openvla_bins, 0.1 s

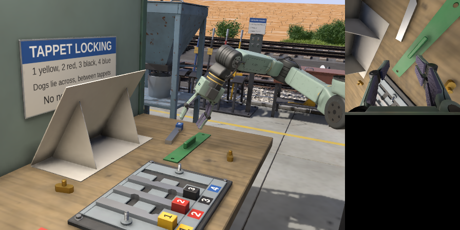R 68 13 1173, -49 84 24, 86 41 31, 62. Base. Camera 453, 5 -96 -28

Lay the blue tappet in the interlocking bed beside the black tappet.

123 124 147 122 142 120 131 128 128 128
